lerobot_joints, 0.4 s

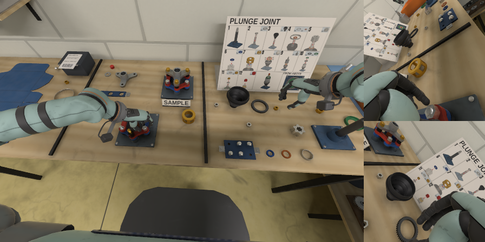R joints 66 100 -67 124 88 -47 44, 460 -322 163, 0 0 -100, 94 34 0, 25, tips 13 21 105, 18 58 106, 4 58 105. L joints 43 72 -51 130 82 -57 21, 389 162 69, 0 0 -100, -49 87 0, 15, tips 12 -20 104, 13 -58 105, 5 -37 62. Torso joints 233. Base. Camera 138 4 542, 52 4 -86, 6 -100 -1
{"right_j1.pos": 65.6, "right_j2.pos": 100.0, "right_j3.pos": -66.7, "right_j4.pos": 123.9, "right_j5.pos": 87.8, "right_j6.pos": -46.8, "right_j7.pos": 44.2, "right_grip.pos": 31, "right_thumb_x.pos": 12.6, "right_thumb_y.pos": 20.6, "right_thumb_z.pos": 104.8, "right_index_x.pos": 17.6, "right_index_y.pos": 58.0, "right_index_z.pos": 105.7, "right_middle_x.pos": 3.9, "right_middle_y.pos": 57.9, "right_middle_z.pos": 105.2, "left_j1.pos": 43.4, "left_j2.pos": 71.7, "left_j3.pos": -50.8, "left_j4.pos": 129.5, "left_j5.pos": 81.7, "left_j6.pos": -56.7, "left_j7.pos": 20.6, "left_grip.pos": 18, "left_thumb_x.pos": 12.2, "left_thumb_y.pos": -20.2, "left_thumb_z.pos": 104.4, "left_index_x.pos": 13.1, "left_index_y.pos": -58.2, "left_index_z.pos": 105.1, "left_middle_x.pos": 5.1, "left_middle_y.pos": -36.9, "left_middle_z.pos": 61.8, "t1.pos": 233.4, "forward.pos": 0.0, "left.pos": 0.0, "turn_left.pos": 0.0}

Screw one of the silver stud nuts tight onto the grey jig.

{"right_j1.pos": 65.6, "right_j2.pos": 99.9, "right_j3.pos": -66.7, "right_j4.pos": 123.9, "right_j5.pos": 87.8, "right_j6.pos": -46.8, "right_j7.pos": 44.1, "right_grip.pos": 32, "right_thumb_x.pos": 12.7, "right_thumb_y.pos": 20.4, "right_thumb_z.pos": 105.1, "right_index_x.pos": 17.7, "right_index_y.pos": 58.2, "right_index_z.pos": 105.9, "right_middle_x.pos": 4.0, "right_middle_y.pos": 58.0, "right_middle_z.pos": 105.1, "left_j1.pos": 39.4, "left_j2.pos": 68.6, "left_j3.pos": -48.9, "left_j4.pos": 135.9, "left_j5.pos": 62.7, "left_j6.pos": -69.3, "left_j7.pos": 57.6, "left_grip.pos": 18, "left_thumb_x.pos": 12.2, "left_thumb_y.pos": -19.8, "left_thumb_z.pos": 104.4, "left_index_x.pos": 13.1, "left_index_y.pos": -58.6, "left_index_z.pos": 104.9, "left_middle_x.pos": 5.0, "left_middle_y.pos": -37.0, "left_middle_z.pos": 62.0, "t1.pos": 233.4, "forward.pos": 0.1, "left.pos": 0.2, "turn_left.pos": 0.0}
